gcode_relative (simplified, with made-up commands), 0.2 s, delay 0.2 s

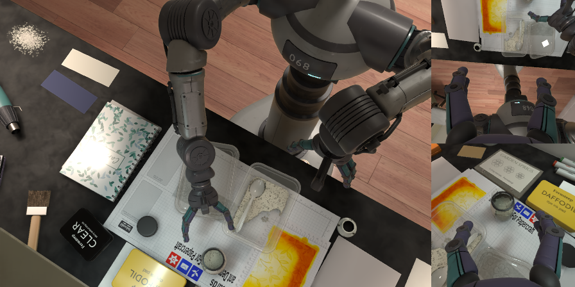R 490 -6 844, 57 50 -65, 69 -72 6, 80, tips 0 -46 96, 8 45 97, -8 45 97. L 343 109 1071, 0 0 -100, 0 -100 0, 83, tips 0 50 96, 8 -49 97, -8 -49 97. Camera 598 76 1718, -29 -18 -94, -51 86 0

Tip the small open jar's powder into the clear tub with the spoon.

T1 G91 G1 X0.4 Y0.3 Z-0.3 A0.2 B-0.1 C0.1 S79.5
